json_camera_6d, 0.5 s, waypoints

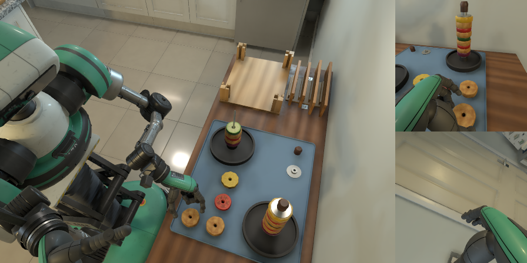R -104 192 356, 97 -12 -20, 1 87 -49, 96, tips 15 -12 123, 21 106 124, 4 106 125, -13 107 122, -28 104 102. L -26 238 808, 14 93 34, -98 17 -5, 43, tips 15 -7 124, 15 -86 125, 6 -43 74, -10 -40 66, -21 -39 60. Base. Camera 855, -6 -58 -82
{"right": {"position": [-0.104, 0.192, 0.356], "rotation": [-0.230, -0.470, -0.852, 0.014, 0.874, -0.486], "gripper": 0.096, "thumb": [0.015, -0.012, 0.123], "index": [0.021, 0.106, 0.124], "middle": [0.004, 0.106, 0.125], "ring": [-0.013, 0.107, 0.122], "little": [-0.028, 0.104, 0.102]}, "left": {"position": [-0.026, 0.238, 0.808], "rotation": [0.106, 0.325, -0.940, -0.985, 0.167, -0.053], "gripper": 0.043, "thumb": [0.015, -0.007, 0.124], "index": [0.015, -0.086, 0.125], "middle": [0.006, -0.043, 0.074], "ring": [-0.010, -0.040, 0.066], "little": [-0.021, -0.039, 0.060]}, "base": [0.000, 0.000, 0.000]}

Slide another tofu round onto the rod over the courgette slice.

{"right": {"position": [-0.104, 0.191, 0.356], "rotation": [-0.230, -0.470, -0.852, 0.014, 0.874, -0.486], "gripper": 0.096, "thumb": [0.015, -0.012, 0.123], "index": [0.021, 0.106, 0.124], "middle": [0.004, 0.106, 0.125], "ring": [-0.013, 0.107, 0.122], "little": [-0.028, 0.104, 0.102]}, "left": {"position": [-0.023, 0.260, 0.839], "rotation": [0.107, 0.326, -0.939, -0.984, 0.167, -0.054], "gripper": 0.044, "thumb": [0.015, -0.007, 0.124], "index": [0.015, -0.087, 0.125], "middle": [0.006, -0.043, 0.074], "ring": [-0.010, -0.040, 0.066], "little": [-0.021, -0.039, 0.059]}, "base": [0.000, 0.000, 0.000]}
